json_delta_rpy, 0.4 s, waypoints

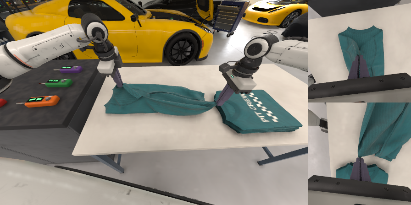R 542 -238 127, 0 0 -100, 99 17 0, 2. L 527 273 172, 21 4 -98, 96 16 21, 4. Base. Head 11 49. Camera 146 16 511, 65 13 -75, 20 -98 0

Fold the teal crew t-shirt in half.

{"right": {"position": {"x": 16.1, "y": 3.1, "z": -8.2}}, "left": {"position": {"x": 30.8, "y": 4.6, "z": -18.9}, "rotation": {"roll": 0.3, "pitch": -1.6, "yaw": 0.0}, "grip": 0.04}}
